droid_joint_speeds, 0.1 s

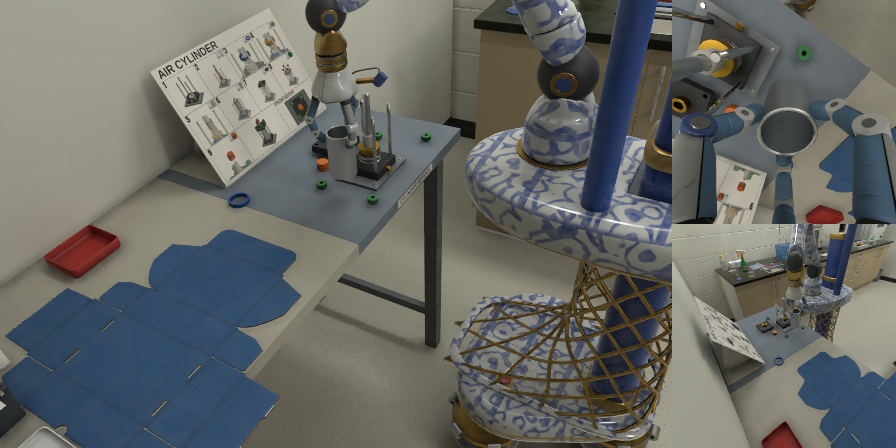R joints -9 24 30 102 -14 59 -47, 430 246 972, -1 -1 -100, -4 100 -1, 52, tips 0 -31 146, 31 18 146, -30 17 146. Torso joints 506. Base. Camera -215 1106 1580, 49 -62 -61, -82 -56 -10

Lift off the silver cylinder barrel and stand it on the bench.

[-0.11, 0.30, 0.02, 0.04, -0.23, -0.28, 0.27, 0.74, 0.000, 0.000, 0.000, 0.000, 0.000, 0.000, 0.000, 0.000, 0.000, -0.004, 0.000, 0.000, 0.00]
